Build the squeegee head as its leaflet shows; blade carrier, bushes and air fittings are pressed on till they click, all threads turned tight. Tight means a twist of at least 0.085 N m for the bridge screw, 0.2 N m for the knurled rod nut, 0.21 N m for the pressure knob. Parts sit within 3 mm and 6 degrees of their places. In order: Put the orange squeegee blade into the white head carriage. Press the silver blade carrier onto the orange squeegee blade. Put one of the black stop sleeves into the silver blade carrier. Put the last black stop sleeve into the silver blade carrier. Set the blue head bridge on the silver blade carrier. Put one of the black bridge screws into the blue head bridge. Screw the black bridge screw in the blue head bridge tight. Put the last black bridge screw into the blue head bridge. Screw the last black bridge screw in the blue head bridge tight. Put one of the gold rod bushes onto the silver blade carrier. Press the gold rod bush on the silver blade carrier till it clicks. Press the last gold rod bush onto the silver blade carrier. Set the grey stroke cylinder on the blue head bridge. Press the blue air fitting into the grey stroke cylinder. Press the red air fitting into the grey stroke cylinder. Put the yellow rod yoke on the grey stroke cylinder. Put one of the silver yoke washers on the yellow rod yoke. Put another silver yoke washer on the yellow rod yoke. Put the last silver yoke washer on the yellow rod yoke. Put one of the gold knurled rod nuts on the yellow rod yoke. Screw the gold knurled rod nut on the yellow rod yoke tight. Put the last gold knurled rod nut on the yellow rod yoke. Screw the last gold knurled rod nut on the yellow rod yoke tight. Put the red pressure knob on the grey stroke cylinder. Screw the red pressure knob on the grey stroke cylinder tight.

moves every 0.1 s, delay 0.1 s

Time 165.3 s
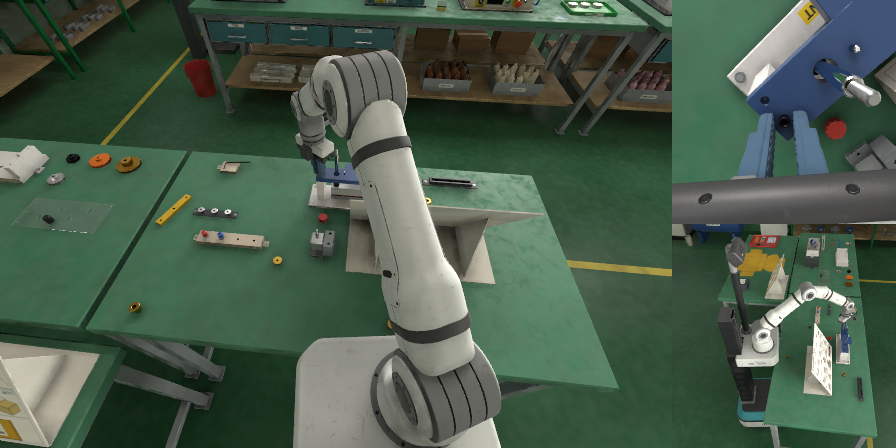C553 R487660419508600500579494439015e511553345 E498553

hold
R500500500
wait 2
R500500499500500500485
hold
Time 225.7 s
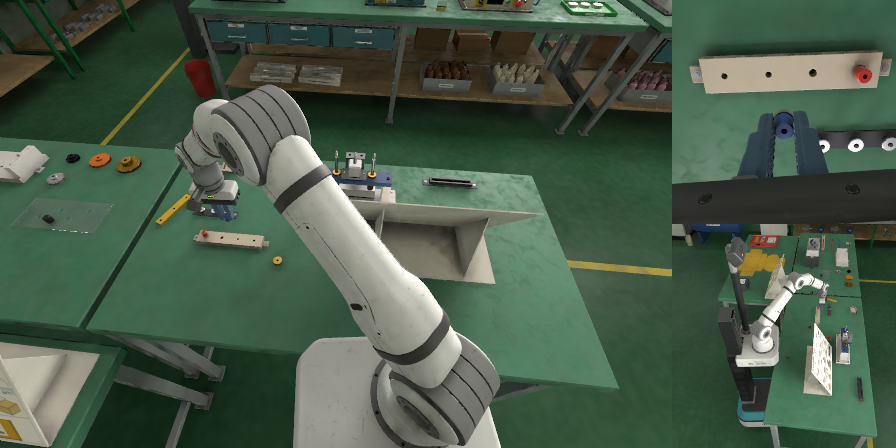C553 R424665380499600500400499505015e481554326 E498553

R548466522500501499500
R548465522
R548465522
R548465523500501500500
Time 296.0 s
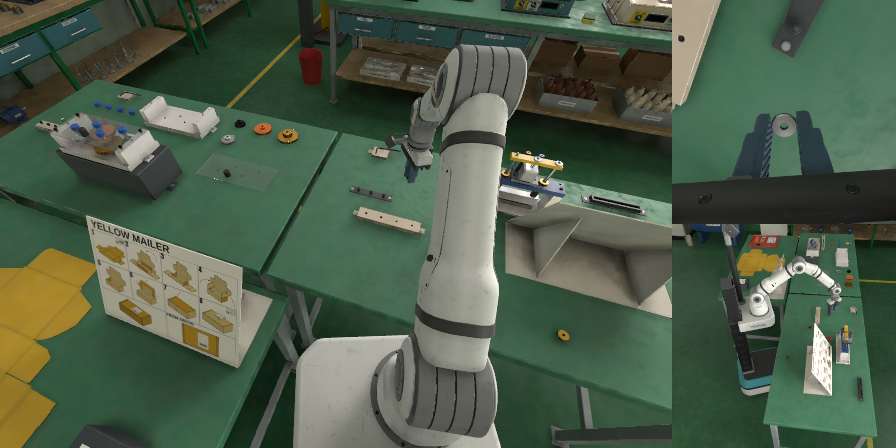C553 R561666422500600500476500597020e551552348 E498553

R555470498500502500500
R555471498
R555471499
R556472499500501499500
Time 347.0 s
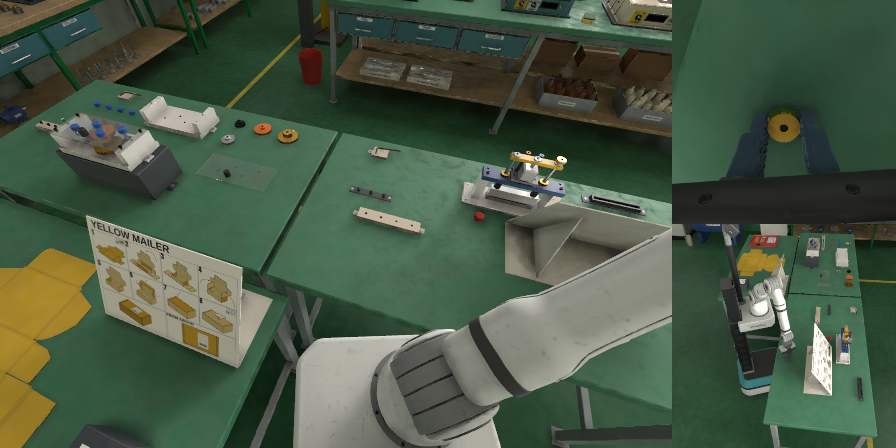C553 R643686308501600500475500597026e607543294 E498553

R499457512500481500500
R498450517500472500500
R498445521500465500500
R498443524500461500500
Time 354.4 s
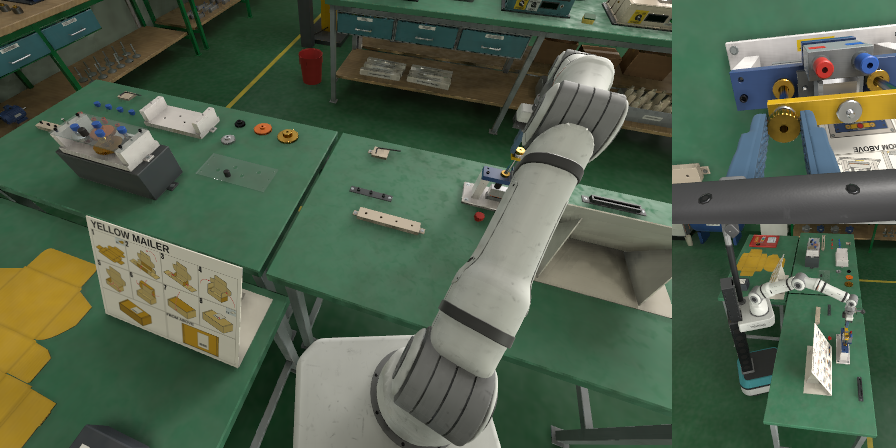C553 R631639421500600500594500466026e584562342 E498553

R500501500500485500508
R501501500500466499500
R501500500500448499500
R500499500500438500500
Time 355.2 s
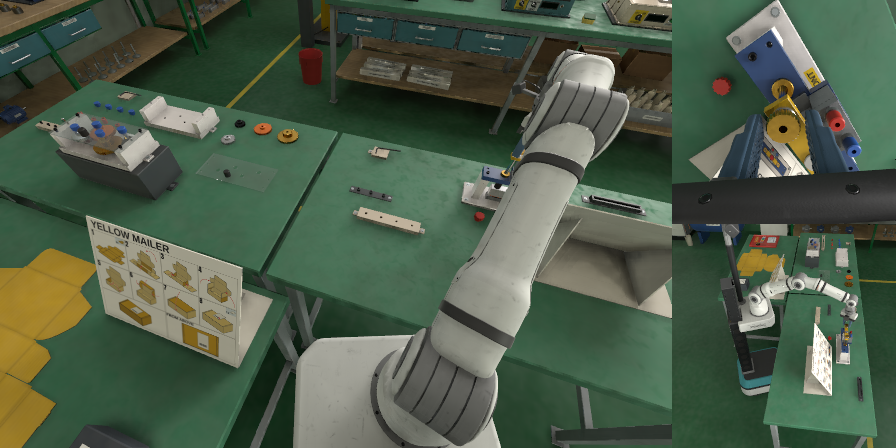C553 R631639421500600501566499575034e584561342 E498553

R500499500499436500500
R500499500500436500500
R500500500500436500500
R500500499500436500500
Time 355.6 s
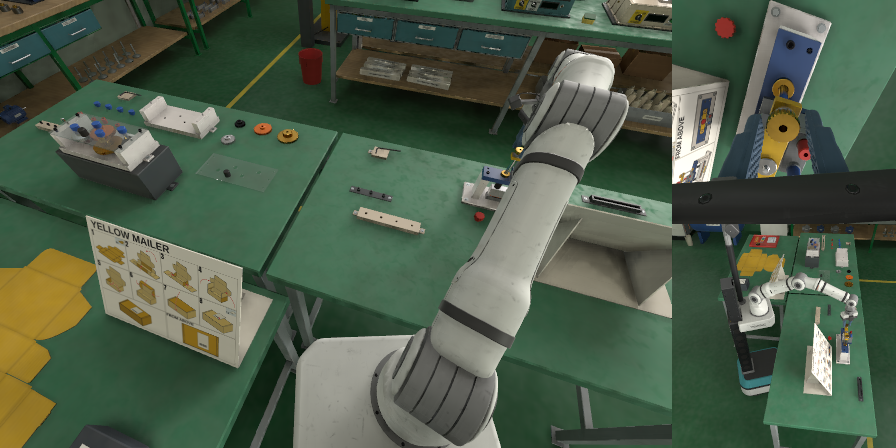C553 R631638421500600501483499599034e584562342 E498553

R499500500499436500500
R500499500499436500500
R500499500500436500500
R500500500500436500500
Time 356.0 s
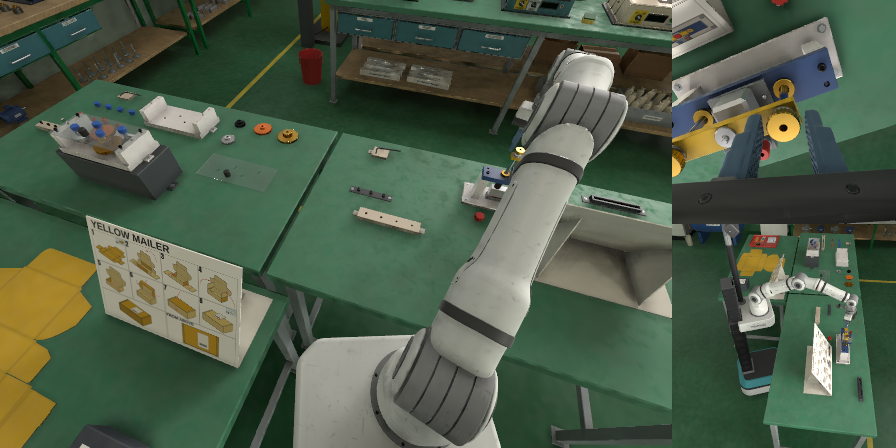C553 R631638421500600500413500549034e584562342 E498553

R500500500500436500500
R499500500500436499500
R500500500500436499500
R500500499499436499500
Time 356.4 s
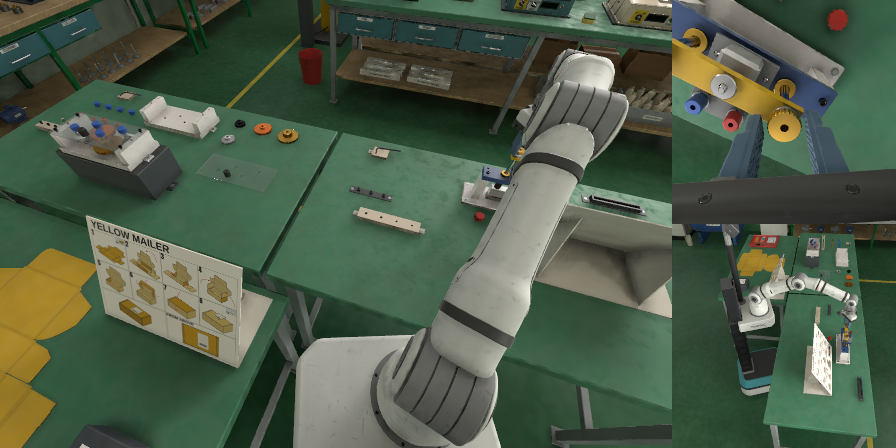C553 R631639421500600501407500463034e584562342 E498553

R500499500499436500500
R500500500499436500500
R500500500500436500500
R500500499500436500500
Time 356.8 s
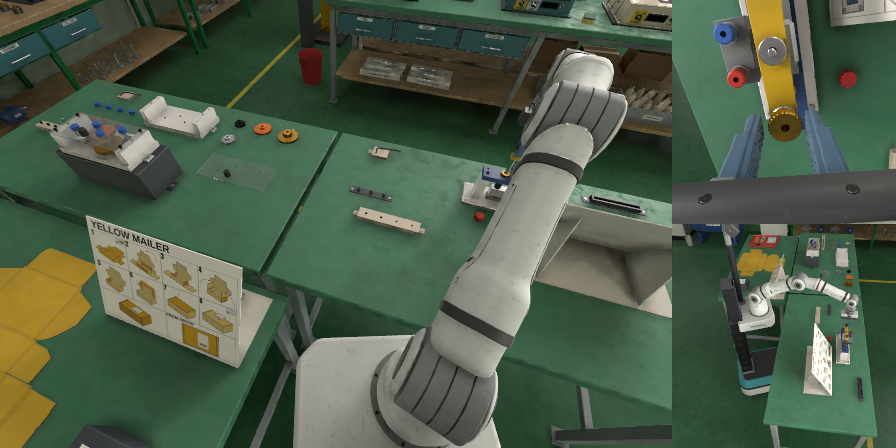C553 R631638421500600500470500405034e584562343 E498553

R500499499500436500500
R500500500500436500500
R500500500500440500500
R500500500500461500500
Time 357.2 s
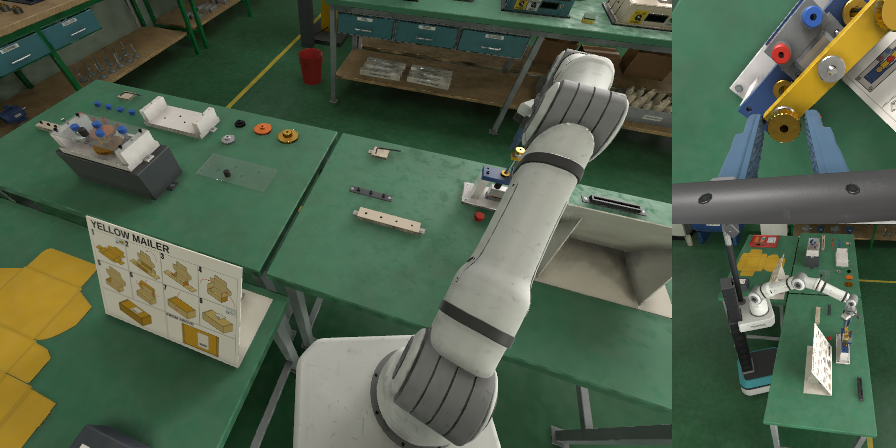C553 R631639421500600501555500416034e584562342 E498553

R500499500500484500500
R500499500500497500500
hold
hold
R500500499500500500467
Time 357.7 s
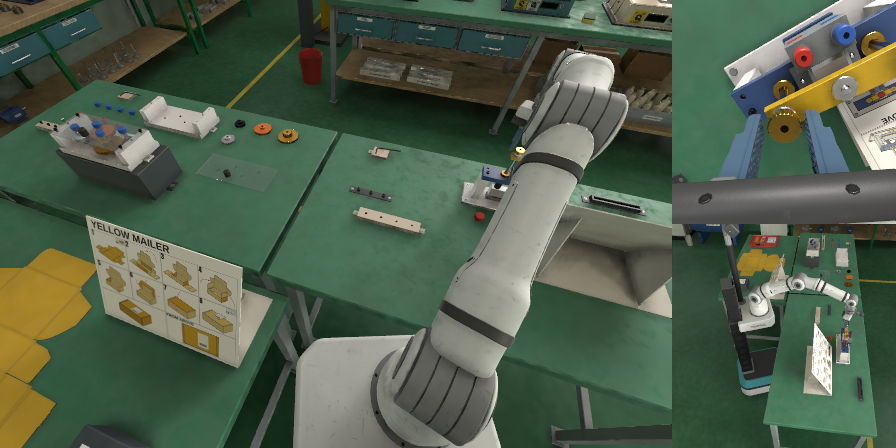C553 R631638421500600501573500432034e584562342 E498553

hold
hold
hold
hold
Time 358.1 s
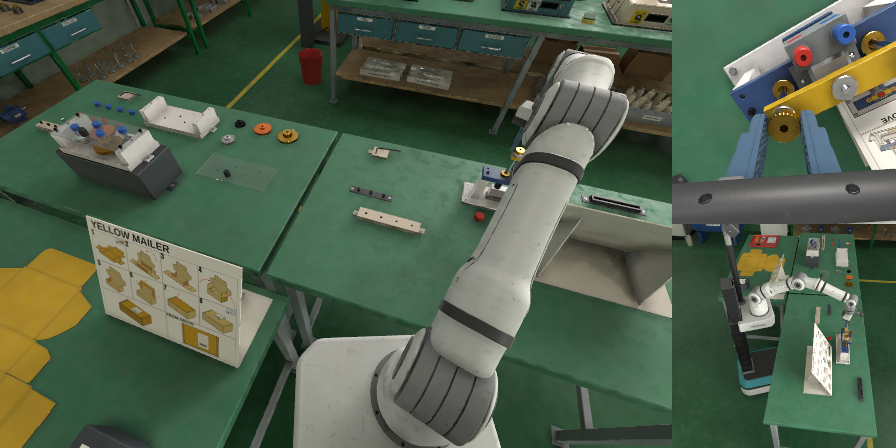C553 R631638421500600500574500432026e584561342 E498553

hold
R500500500500513500500
R500500500500535500500
R500500500500553500500
R500500500500560500500
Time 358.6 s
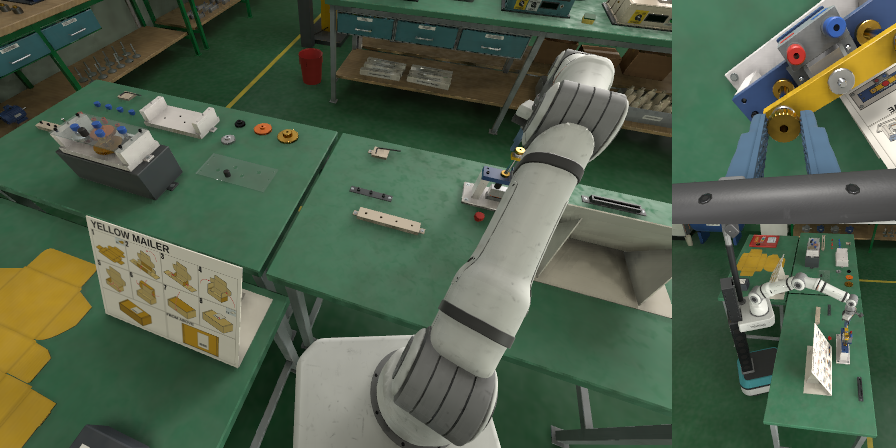C553 R631638421500600500558500419026e584562342 E498553

R500500500501560500500
R500500500501560500500
R500500500500561500500
R500500501500561500500
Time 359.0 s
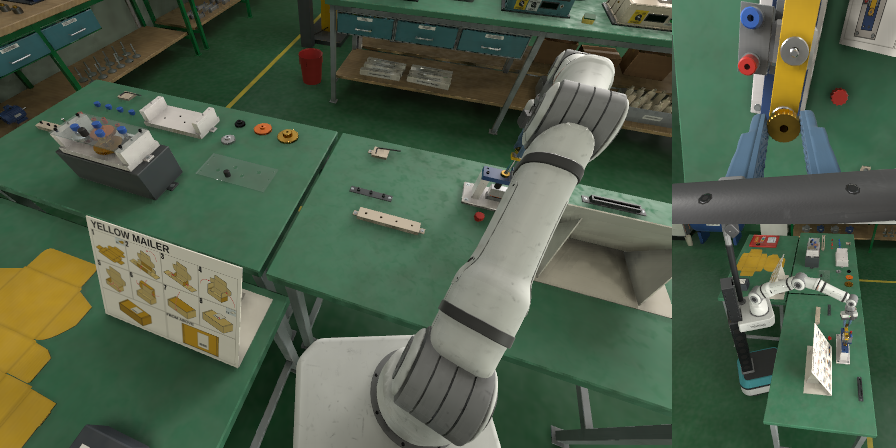C553 R631639421500600501479501402026e584561342 E498553

R500500500500561500500
R500500500501560500500
R500500500501560500500
R500500500500561500500
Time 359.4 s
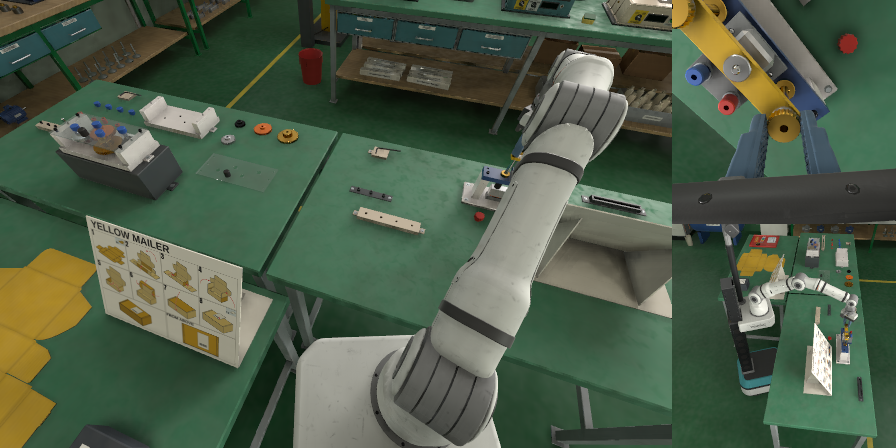C553 R631639421500600500413500450026e584562342 E498553

R500500500500561500500
R500500500500561500500
R500500500500560500500
R500500500500560500500
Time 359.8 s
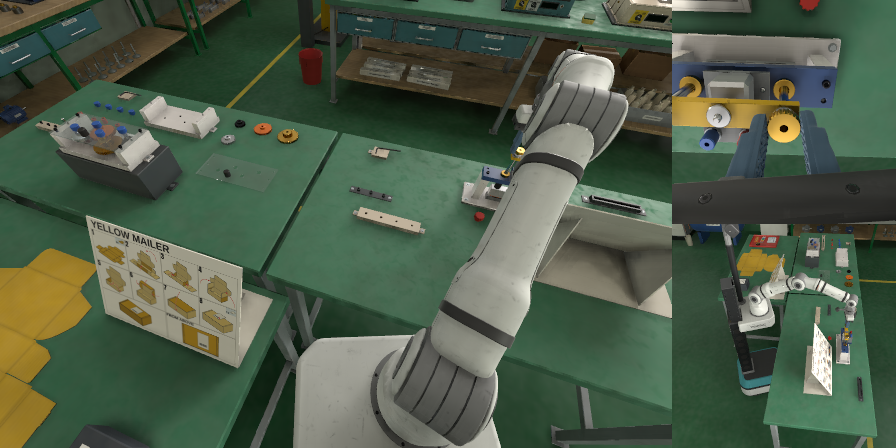C553 R631639421500600500405500532026e584562342 E498553

R500500500500561500500
R500500500500561500500
R500500500500561500500
R500500500500560500500
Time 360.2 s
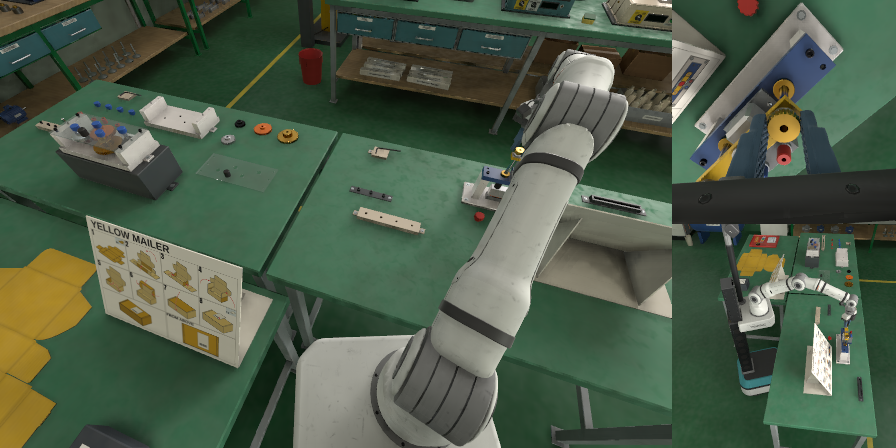C553 R631639421500600500460499592026e584562343 E498553

R500500499500560500500
R500500499500561500500
R500500500500561500500
R500500500500561500500
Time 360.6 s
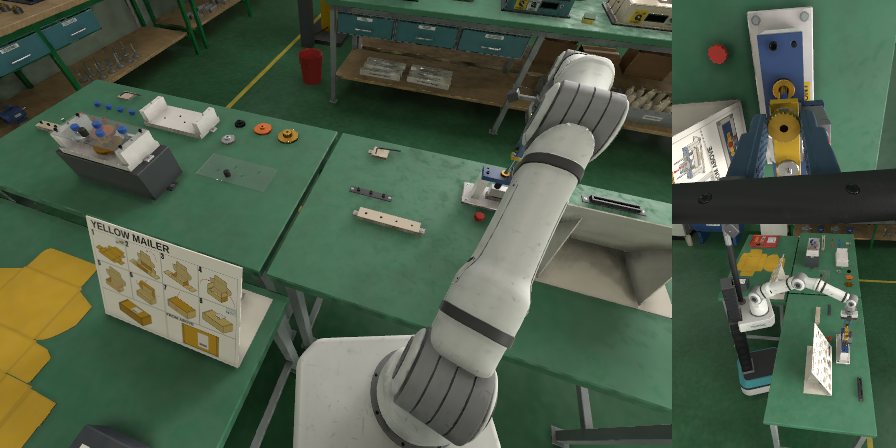C553 R631639421500600501542499591026e584562342 E498553

R500500500500560500500
R500500500500561500500
R500500500500561500500
R500500500500561500500
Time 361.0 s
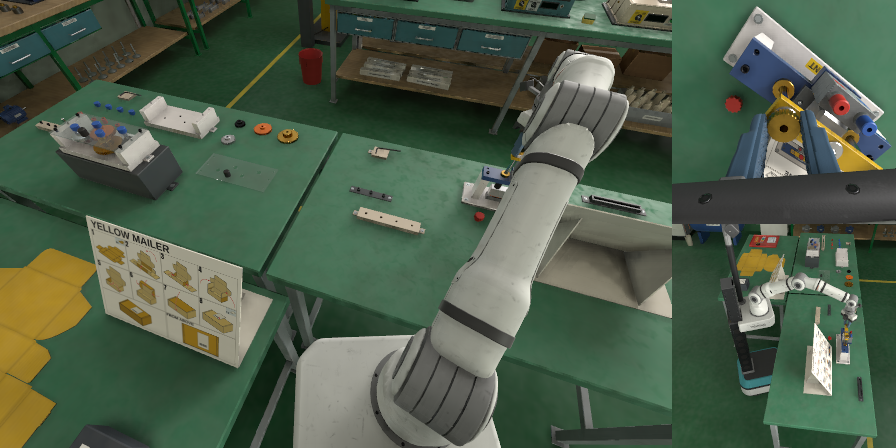C553 R631639421500600501596500530026e584562342 E498553

R500500500500548500500
R500500500500525500500
hold
R500500500500501500500
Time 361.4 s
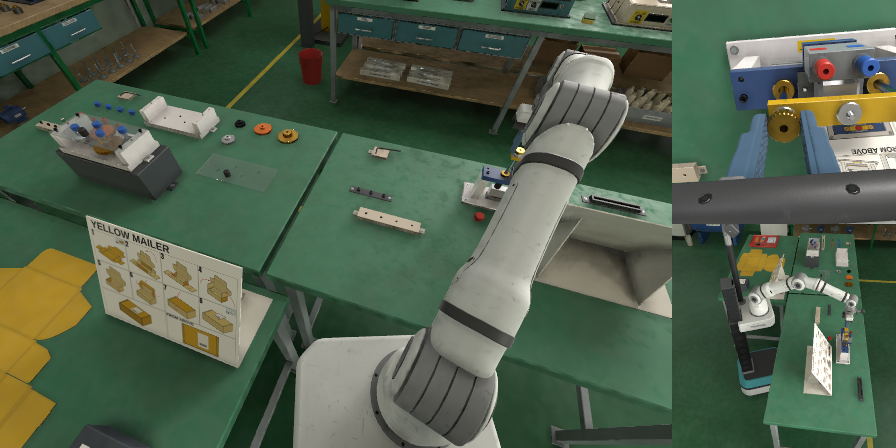C553 R631639421500600501594500467026e584562342 E498553

hold
hold
R500500500500494500510
R500500500500484500507
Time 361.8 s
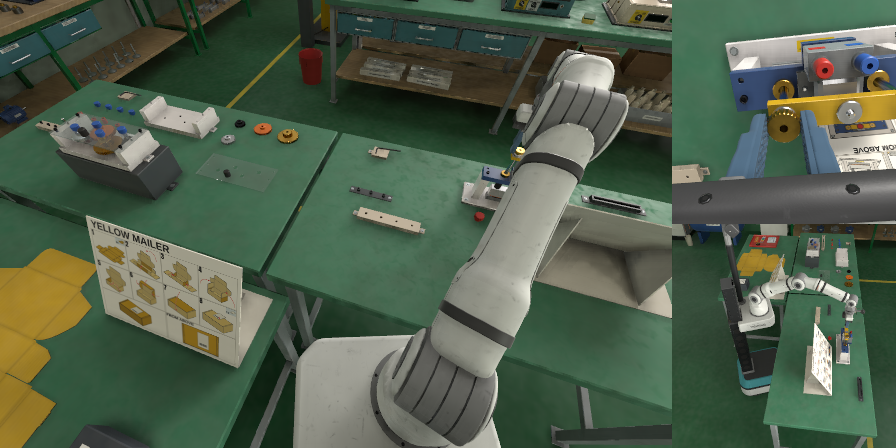C553 R631639421500600501594500466026e584562342 E498553

R500500500500466500500
R500500500500448500500
R500499499500438499500
R500499499500436499500
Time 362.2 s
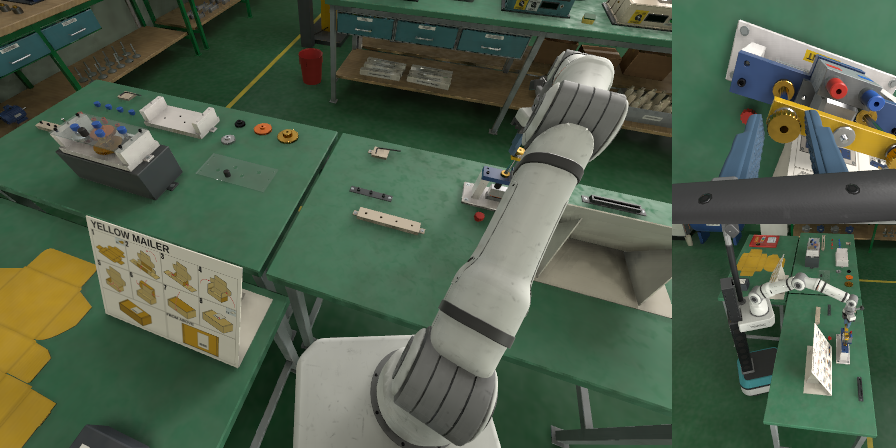C553 R631639421500600501598500519033e584562342 E498553

R500499500500436500500
R500500500499436500500
R501500500499436500500
R500500500499436500500
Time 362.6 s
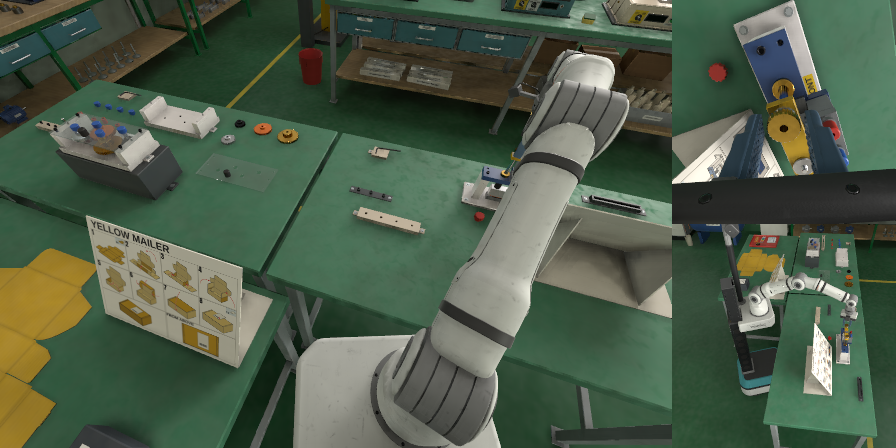C553 R631639421500600501547499588033e584561342 E498553

R500499500500436500500
R500500500500436500500
R500500500500436500500
R500500500499436500500
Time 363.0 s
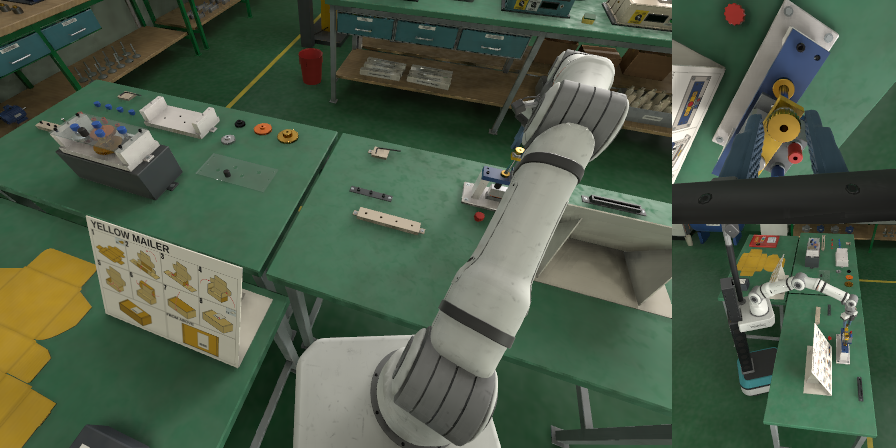C553 R631639421500600501461499592033e584562342 E498553

R500500500499436500500
R500500500500436500500
R499500500500436500500
R500499499500436500500
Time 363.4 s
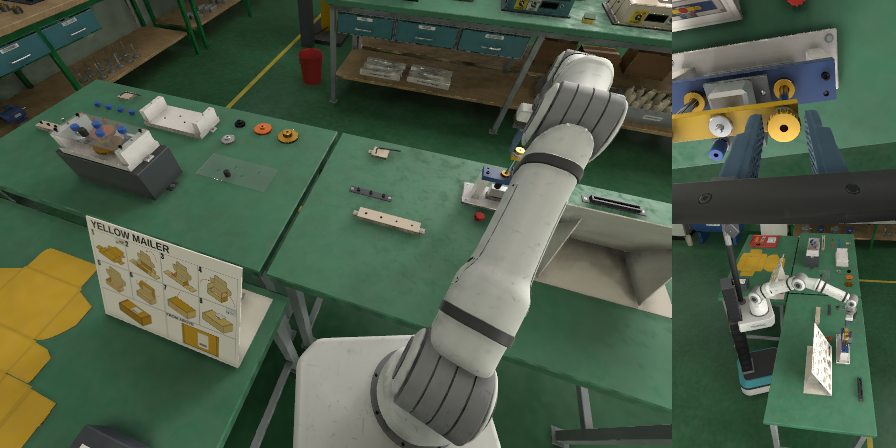C553 R631639421500600501404500528033e584562343 E498553

R500499500500436499500
R500500500500436499500
R499500500499436499500
R500500500499436500500
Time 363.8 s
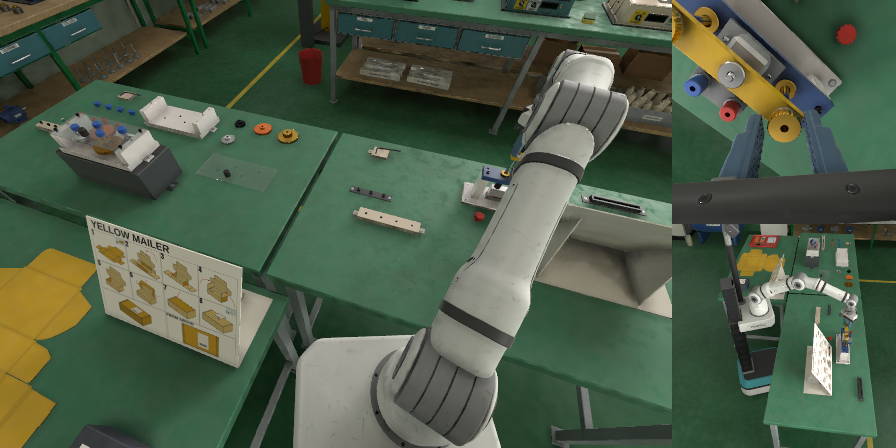C553 R631639421500600501418501443033e584562342 E498553

R500499500499436500500
R500500499500436500500
R499500499500436500500
R500500499500436500500
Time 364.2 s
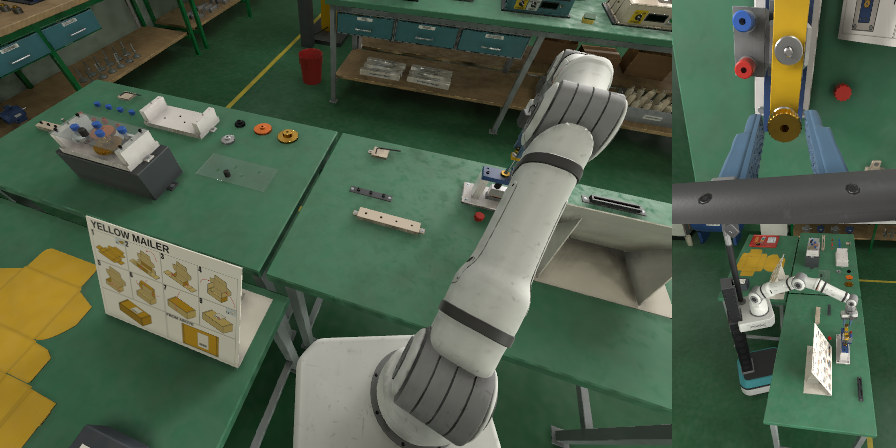C553 R631639421500600500492500400033e584562343 E498553

R501499500500436500500
R501499500500441500500
R500499500500461500500
hold
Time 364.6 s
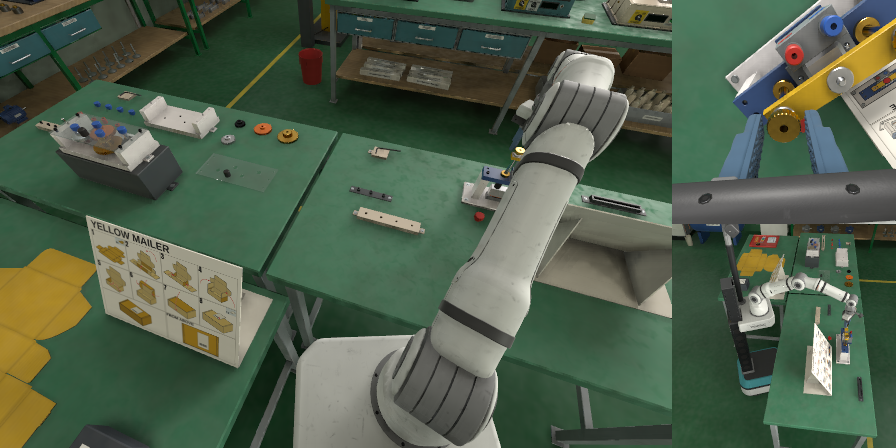C553 R631639421500600501569500427033e584562342 E498553

R500500500500497500500
hold
hold
R500500500500500500467
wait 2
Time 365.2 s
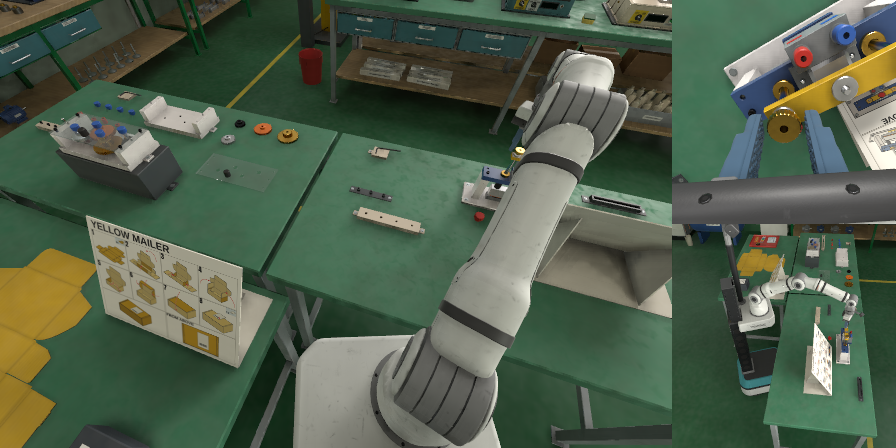C553 R631639421500600501573500432032e584562342 E498553

hold
hold
hold
R499500499500513500500
R500500500500535500500
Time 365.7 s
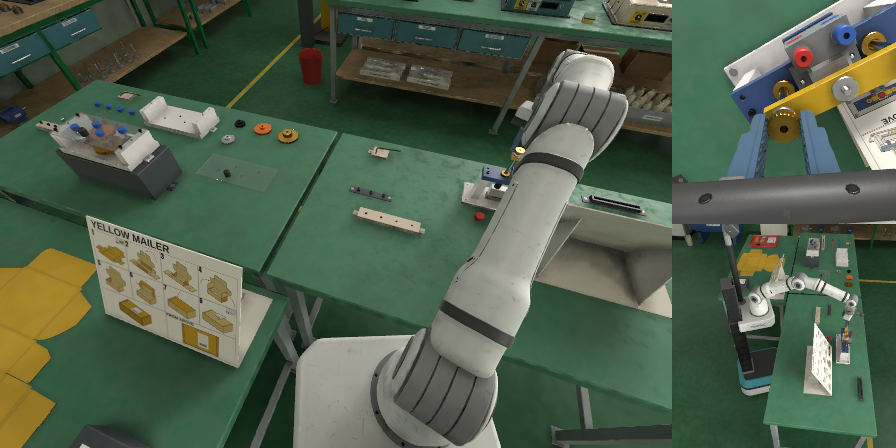C553 R631639421500600501573500432026e584562342 E498553

R500500500500553500500
R500500500500559500500
R500500500500560500500
R500500500500561500500
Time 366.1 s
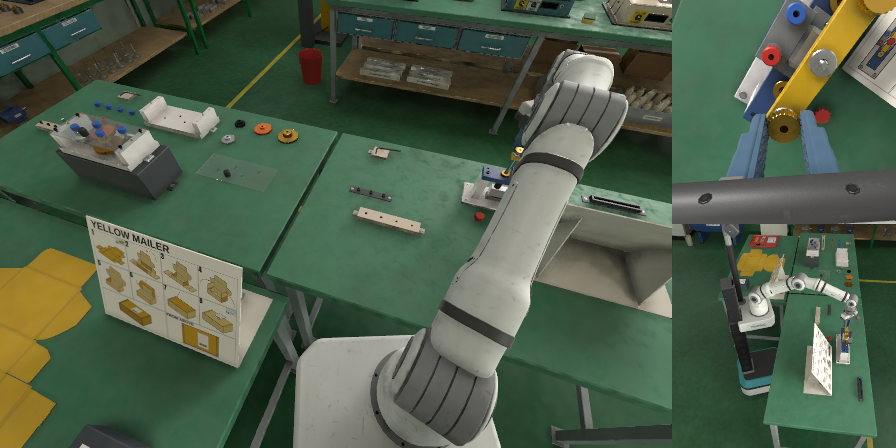C553 R631639421500600500521500402026e584562342 E498553

R500500500500561500500
R500500500501561500500
R500500500501560500500
R500500500500560500500
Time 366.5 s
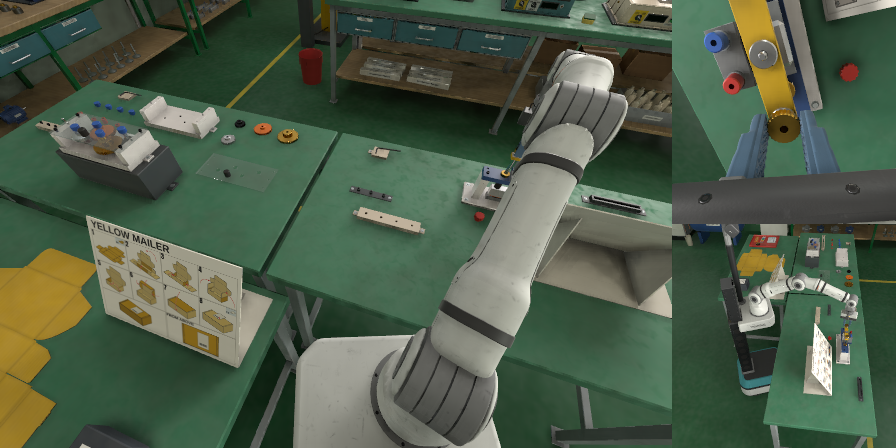C553 R631639421500600500441500419026e584562343 E498553

R500500501500561500500
R500500500500561500500
R500500500501561499500
R500500500501560499500
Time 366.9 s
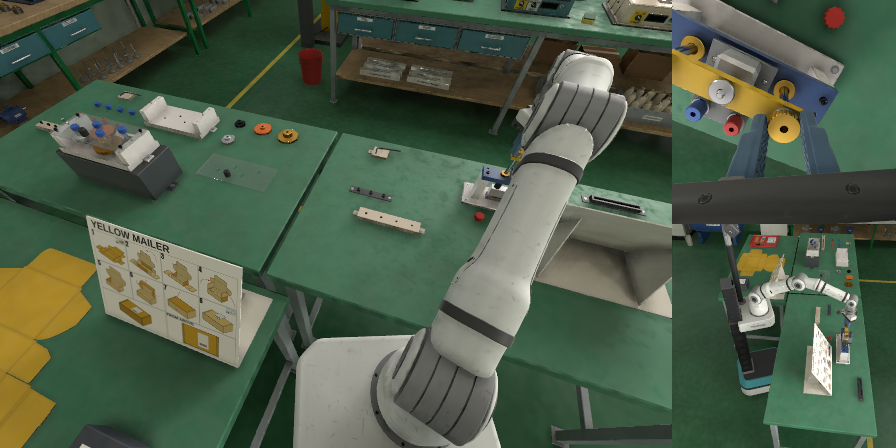C553 R631639421500600500400500490026e584562343 E498553

R501500500500560500500
R501500500500561500500
R501500500500561500500
R501500500501561500500
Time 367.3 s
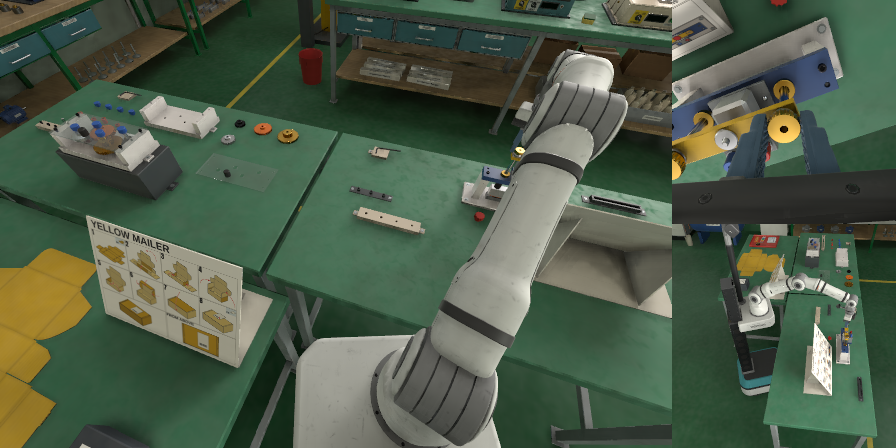C553 R631639421500600500426500567026e585562343 E498553

R501500500501561500500
R501500500500561500500
R501500500500560500500
R501500500501560500500
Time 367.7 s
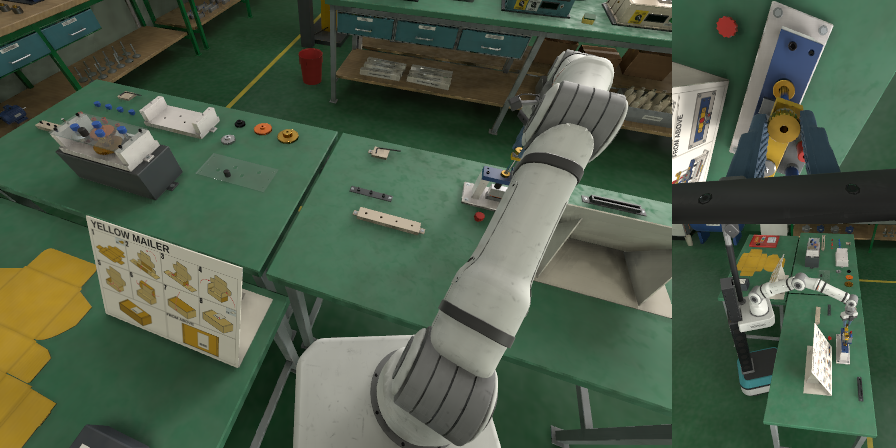C553 R631639421500600500501500600026e585562343 E498553

R500500499501561500500
R500500499500561500500
R500500500500561500500
R500500500500560500500
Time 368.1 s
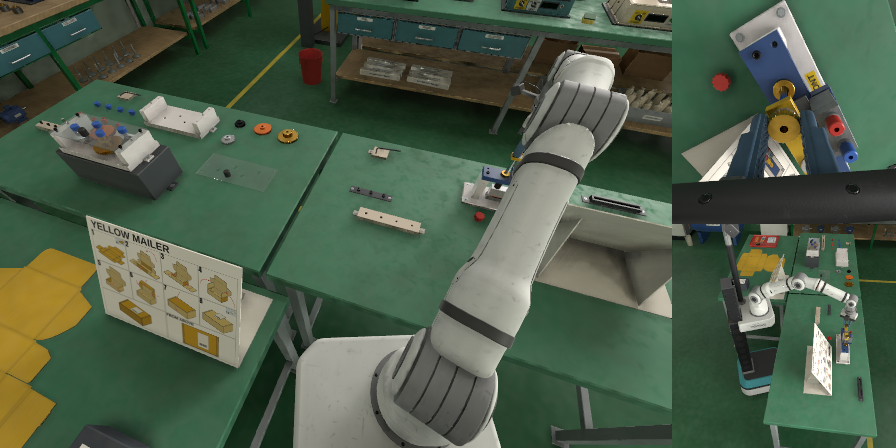C553 R631639421500600501575500566026e584562342 E498553

R500500500500560499500
R500500500500560499500
R500500500500548500500
R500500500500526500500
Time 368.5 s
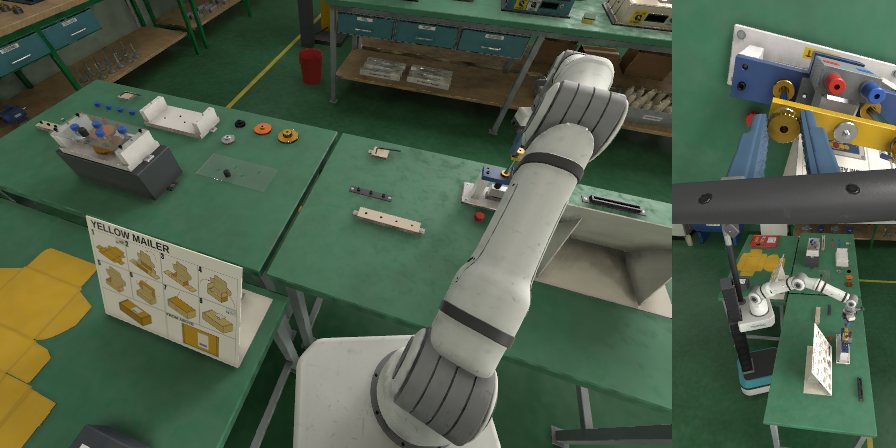C553 R631639421500600500599500488026e584562342 E498553

hold
hold
hold
R500500500500494499510
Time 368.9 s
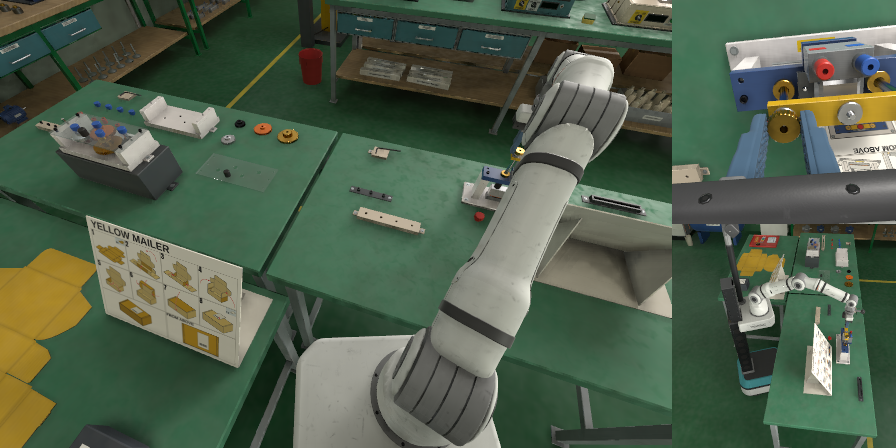C553 R631639421500600500594500466026e584562343 E498553

R500500500500485499507
R500500500500466500500
R500499499500448500500
R501499499500438500500
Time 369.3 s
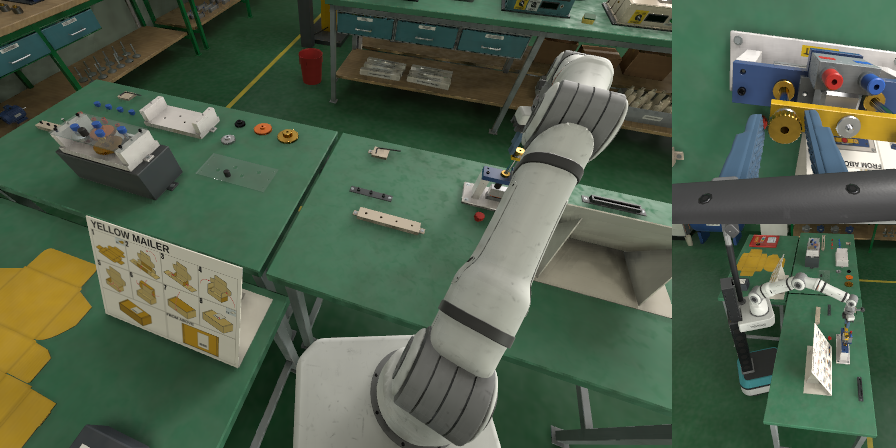C553 R631639421500600501600500497033e584562342 E498553

R500499500500436500500
R500500500499436500500
R500500500499436500500
R500500500500436500500
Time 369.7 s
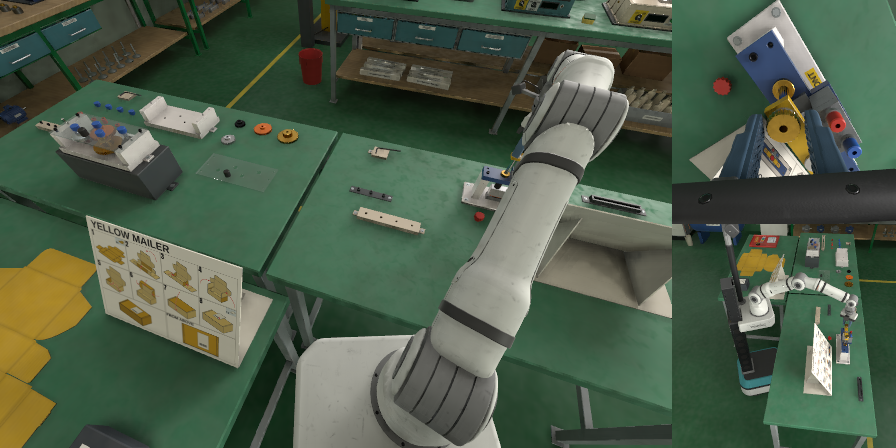C553 R631639421500600500566500576033e584562342 E498553

R500499500500436500500
R501500500500436500500
R500500500500436500500
R500500500499436500500
